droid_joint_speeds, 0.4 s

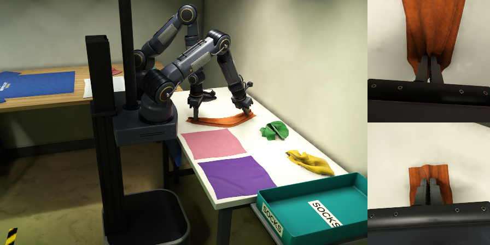R joints -25 72 -10 80 -57 7 48, 615 48 825, 48 23 -85, 44 -90 0, 5. L joints -37 56 -16 125 -26 10 21, 320 63 822, 0 0 -100, -52 -86 0, 4. Torso joints 566. Base. Camera -187 -1434 1568, 25 86 -44, 96 -28 1

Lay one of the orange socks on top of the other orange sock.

[-0.01, 0.03, -0.03, -0.01, 0.00, -0.03, 0.01, 0.86, 0.00, 0.04, -0.01, -0.01, 0.00, -0.03, 0.00, 0.86, 0.000, 0.000, 0.000, 0.000]
